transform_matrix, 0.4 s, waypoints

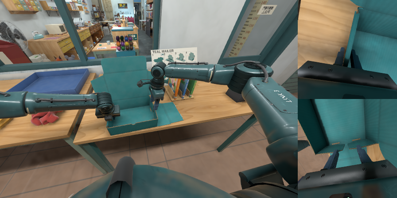R 511 -128 93, 2 8 -100, 100 6 3, 57. L 514 128 25, 36 11 -93, 3 -99 -11, 20. Base. Head -11 41. Camera 107 -16 493, 74 -15 -65, -20 -98 0
right matrix: -0.061 0.998 0.021 0.511 0.995 0.059 0.080 -0.128 0.078 0.026 -0.997 0.093; gripper: 0.057
left matrix: 0.933 0.028 0.360 0.514 -0.014 -0.993 0.114 0.128 0.360 -0.111 -0.926 0.025; gripper: 0.020
base: 0.000 0.000 0.000
head: -0.199 0.719

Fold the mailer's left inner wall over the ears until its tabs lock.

right matrix: -0.059 0.998 0.001 0.513 0.996 0.059 0.073 -0.129 0.073 0.005 -0.997 0.077; gripper: 0.058
left matrix: 0.932 0.031 0.362 0.516 -0.014 -0.993 0.120 0.128 0.363 -0.117 -0.924 0.006; gripper: 0.016
head: -0.198 0.719
